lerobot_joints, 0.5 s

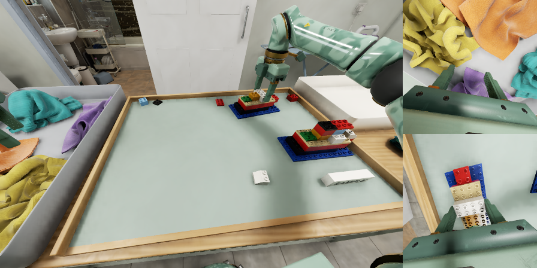R joints 117 46 -92 67 -128 122 68, 627 -371 81, 0 0 -100, -100 -2 0, 62. L joints 120 58 -87 87 146 -133 13, 559 378 115, 0 0 -100, 91 41 0, 69. Torso joints 181. Base. Head -14 46. Camera 217 -19 353, 67 -17 -72, -25 -97 0
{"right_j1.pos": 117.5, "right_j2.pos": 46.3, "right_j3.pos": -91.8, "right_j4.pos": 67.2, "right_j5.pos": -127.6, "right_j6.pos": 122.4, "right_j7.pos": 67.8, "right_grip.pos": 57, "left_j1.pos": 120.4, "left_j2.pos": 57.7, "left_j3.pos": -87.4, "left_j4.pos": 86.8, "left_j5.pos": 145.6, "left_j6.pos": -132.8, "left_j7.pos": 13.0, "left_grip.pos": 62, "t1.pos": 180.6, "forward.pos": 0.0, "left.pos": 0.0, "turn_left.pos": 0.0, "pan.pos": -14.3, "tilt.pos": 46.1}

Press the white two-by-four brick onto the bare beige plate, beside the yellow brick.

{"right_j1.pos": 117.8, "right_j2.pos": 46.3, "right_j3.pos": -92.1, "right_j4.pos": 67.3, "right_j5.pos": -127.5, "right_j6.pos": 123.0, "right_j7.pos": 67.6, "right_grip.pos": 68, "left_j1.pos": 120.7, "left_j2.pos": 57.7, "left_j3.pos": -87.4, "left_j4.pos": 86.8, "left_j5.pos": 145.7, "left_j6.pos": -133.0, "left_j7.pos": 13.1, "left_grip.pos": 62, "t1.pos": 180.2, "forward.pos": 0.0, "left.pos": -0.1, "turn_left.pos": 0.0, "pan.pos": -14.3, "tilt.pos": 46.1}
